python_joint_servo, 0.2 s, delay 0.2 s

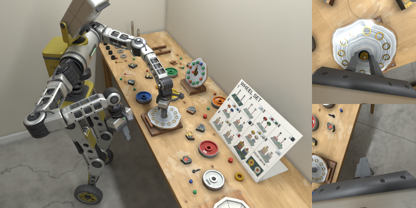R joints 115 94 -105 126 -100 90 60, 356 -413 202, 26 -14 -96, -48 -88 0, 0. L joints 86 -15 -108 43 -80 76 47, 499 -98 59, 0 1 -100, -19 -98 -1, 33. Torso joints 466. Base. Camera 541 -1175 1088, -6 74 -66, 99 10 2
right.servo_j([2.009, 1.639, -1.834, 2.198, -1.752, 1.576, 1.046])
right.gripper.move(0.000)
left.servo_j([1.505, -0.262, -1.883, 0.754, -1.404, 1.327, 0.813])
left.gripper.move(0.033)
torso.move(0.466)
base.move(0.000, 0.000, 0.000)

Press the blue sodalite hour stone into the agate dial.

right.servo_j([1.916, 1.517, -1.882, 2.064, -1.860, 1.404, 1.067])
right.gripper.move(0.025)
left.servo_j([1.614, -0.126, -1.860, 0.989, -1.391, 1.348, 1.082])
